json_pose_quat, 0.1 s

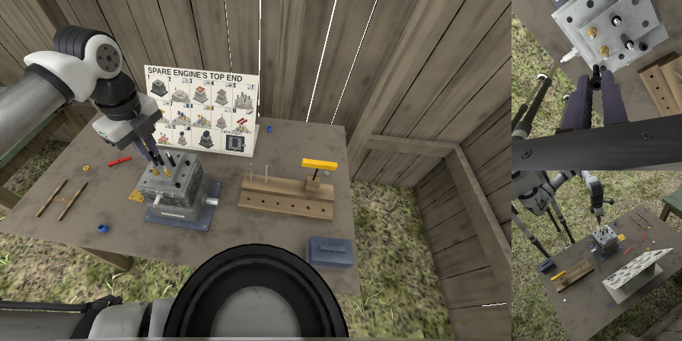R 575 242 305, 0 -1 -100, 87 -49 0, 12. Base. Head 0 54. Camera 243 0 694, 59 0 -81, 0 -100 0
{"arm": {"position": [0.575, 0.242, 0.305], "rotation": [0.003, 0.863, 0.505, -0.003], "gripper": 0.012}, "base": [0.000, 0.000, 0.000], "head": [0.000, 0.944]}

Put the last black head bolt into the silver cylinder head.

{"arm": {"position": [0.575, 0.292, 0.274], "rotation": [0.003, 0.801, 0.599, -0.003], "gripper": 0.008}}
